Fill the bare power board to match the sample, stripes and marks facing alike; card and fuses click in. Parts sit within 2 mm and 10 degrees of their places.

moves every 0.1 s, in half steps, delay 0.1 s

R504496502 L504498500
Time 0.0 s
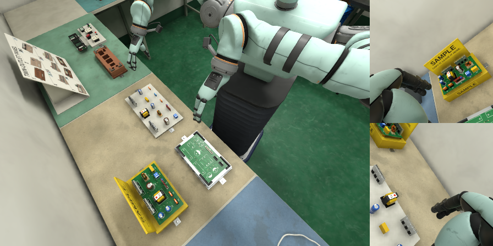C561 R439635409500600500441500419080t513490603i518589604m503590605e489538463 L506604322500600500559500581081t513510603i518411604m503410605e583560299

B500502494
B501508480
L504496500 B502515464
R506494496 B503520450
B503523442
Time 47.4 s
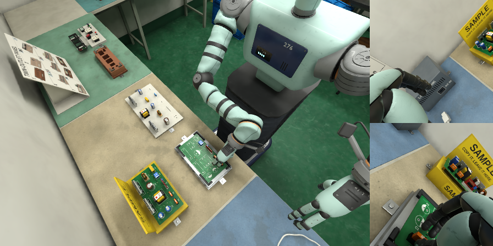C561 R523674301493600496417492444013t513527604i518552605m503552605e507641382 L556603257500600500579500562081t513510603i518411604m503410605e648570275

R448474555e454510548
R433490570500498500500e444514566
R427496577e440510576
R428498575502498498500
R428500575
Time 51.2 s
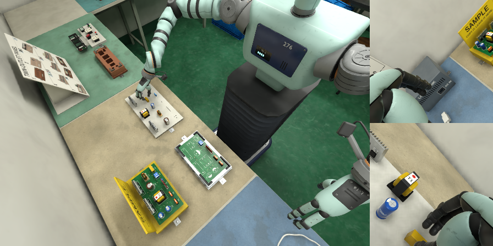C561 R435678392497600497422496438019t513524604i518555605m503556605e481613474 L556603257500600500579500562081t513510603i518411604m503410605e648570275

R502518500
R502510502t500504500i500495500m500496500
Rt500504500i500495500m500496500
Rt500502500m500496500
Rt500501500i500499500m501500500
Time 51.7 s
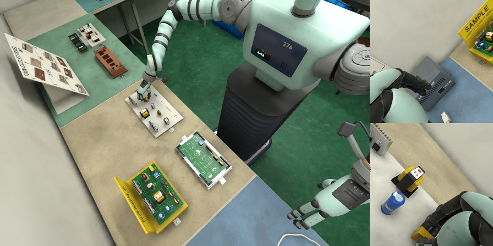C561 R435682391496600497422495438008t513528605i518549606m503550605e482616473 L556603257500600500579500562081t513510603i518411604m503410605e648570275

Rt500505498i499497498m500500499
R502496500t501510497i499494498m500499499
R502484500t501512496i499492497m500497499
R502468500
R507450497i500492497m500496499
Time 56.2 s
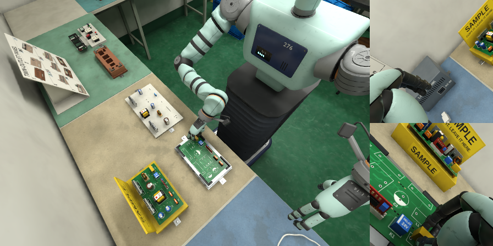C561 R499677330494600497418494442006t513530604i518548605m503549605e488645412 L556603257500600500579500562081t513510603i518411604m503410605e648570275

hold
hold
hold
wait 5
R501496504498498500500
R501498504
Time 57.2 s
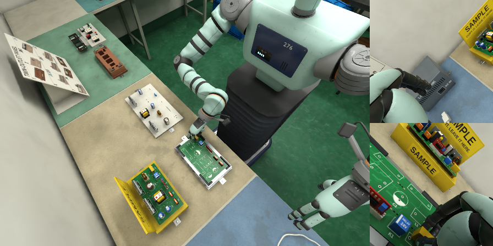C561 R499677331494600497418494442006t513530604i518548605m503549605e487644412 L556603257500600500579500562081t513510603i518411604m503410605e648570275

R501502504498498498500
R502506502
R500506502
R500506502
hold
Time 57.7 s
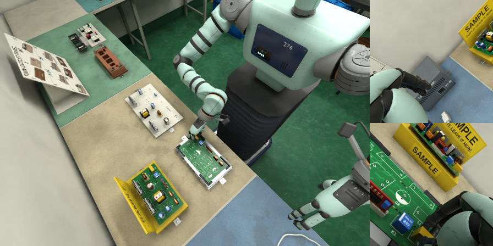C561 R499678331495600496419494441006t513530604i518548605m503549605e487644414 L556603257500600500579500562081t513510603i518411604m503410605e648570275

hold
hold
Rt501506499i499496499m500498500
R502500502t499500500i500499500m500499500
Rt500499500i500501500m500501500
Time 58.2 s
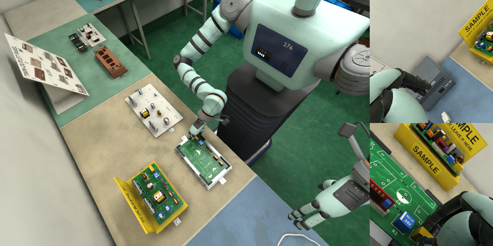C561 R499679331495600496419494441007t513529604i518549605m503550605e487644414 L556603257500600500579500562081t513510603i518411604m503410605e648570275

Rt500499500i500502500m500502500
Rt500498500i500502500m500503500
R499496504t500497500i500503500m500503500
R499484504
R499472506i500503500
R484462517
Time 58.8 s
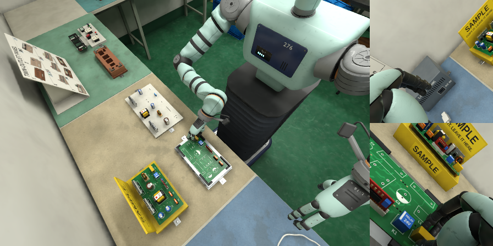C561 R499678331495600496419494441014t512526604i518552606m503553605e487644414 L556603257500600500579500562081t513510603i518411604m503410605e648570275

R463460533t500498500i500503500m501502500e471476533
R443474552t500496500i500505500m501505500e461470560
R430488565500498500500e463468580
R425496570e470466588
R425496569502498500500e476462587
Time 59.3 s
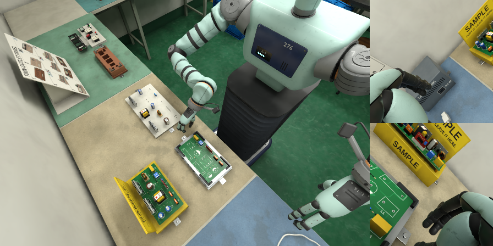C561 R487671341495600496420494441022t512522604i518557606m504557605e479638427 L556603257500600500579500562081t513510603i518411604m503410605e648570275

R425496569e483458586
R425496569
R425496569500498498500
R425496569
R425496569500498500500
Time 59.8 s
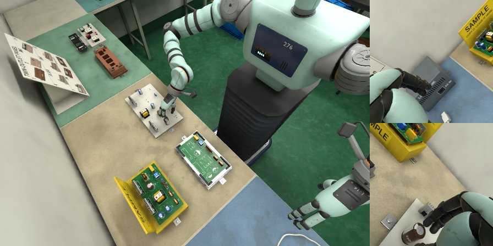C561 R466670360496600496421495439024t512521604i518558606m504558605e476626451 L556603257500600500579500562081t513510603i518411604m503410605e648570275

R425498569
R430500563
R440502555502498500500
R462512535
R487518516
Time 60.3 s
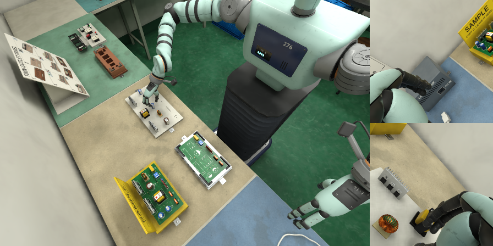C561 R446671378496600497422495438024t512521604i518558606m504558605e478615467 L556603257500600500579500562081t513510603i518411604m503410605e648570275

R499512504
R502502500
hold
hold
hold
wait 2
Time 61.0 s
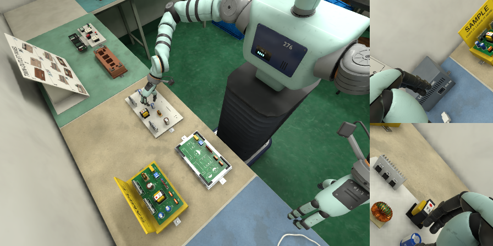C561 R444674380496600497422495438024t512521604i518558606m504558605e478616468 L556603257500600500579500562081t513510603i518411604m503410605e648570275

hold
R502508498
R503520496t500503500i500496500m500498500
R502522498t500506500i500494500m500495500
R502520500i500494500
R502512502i500494500m500495500
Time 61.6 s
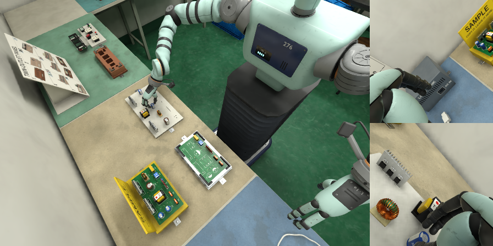C561 R444678379496600497422496438018t512525604i518554606m504555605e479618467 L556603257500600500579500562081t513510603i518411604m503410605e648570275

Rt500504500i500494500m500495500
Rt500499500i500493500m500495500
Rt500502499i500497499m499500500
Rt501507498i499496498m500500499
R502496500t502513496i499495497m500499499
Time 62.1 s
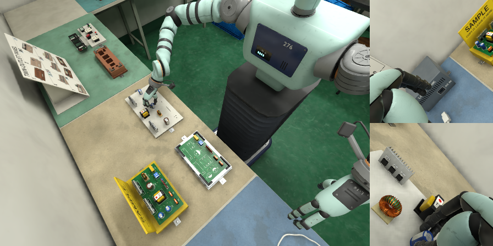C561 R444679379496600497422495438013t512525605i518549606m503551605e479620467 L556603257500600500579500562081t513510603i518411604m503410605e648570275

R502484502
R502468500t501508498i500495498
R505448495
R513438486e486468491
R533452460
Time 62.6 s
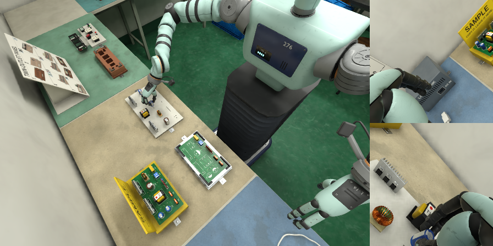C561 R445671378496600497422495438011t513527604i518549605m503552605e478616467 L556603257500600500579500562081t513510603i518411604m503410605e648570275

R550474435
R559488422t501508497m500497498
R561496419t501509497i499494498
R563496419t501511497i499493498m500496498
R563496419t501510497
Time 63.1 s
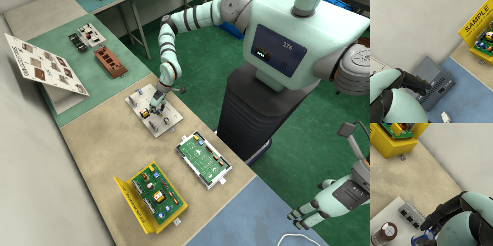C561 R459667359496600497422496438011t513527604i518549605m503552605e474621452 L556603257500600500579500562081t513510603i518411604m503410605e648570275

R563496419
R563496419498502500500
R563498421e511520404
R563498421e517512404
R563496421
